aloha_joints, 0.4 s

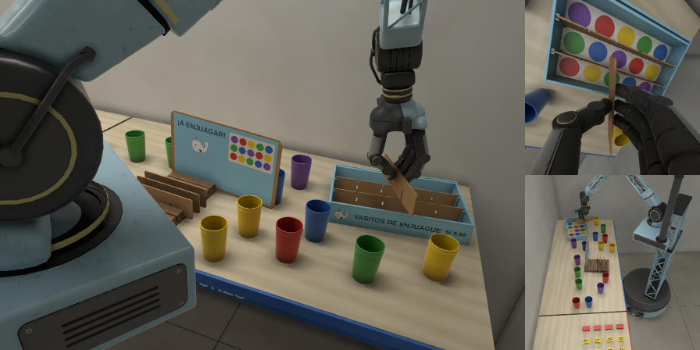R joints 7 46 23 99 136 -36 -104, 788 82 162, 17 -11 -98, 83 -52 21, 0, tips 0 -12 176, 30 9 178, 0 9 178, -30 10 178. Torso joints 627. Base. Camera 47 -386 584, 53 70 -49, 82 -58 5
[0.120, 0.808, 0.394, 1.731, 2.370, -0.621, -1.811, 0.00, 0.000, -0.012, 0.176, 0.030, 0.009, 0.178, 0.000, 0.009, 0.178, -0.030, 0.010, 0.178, 0.627, 0.000, 0.000, 0.000]

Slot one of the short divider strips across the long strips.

[0.121, 0.993, 0.407, 1.360, 2.471, -0.818, -1.842, 0.00, 0.000, -0.002, 0.171, 0.030, 0.003, 0.175, 0.000, 0.004, 0.176, -0.030, 0.006, 0.176, 0.627, 0.000, 0.000, 0.000]
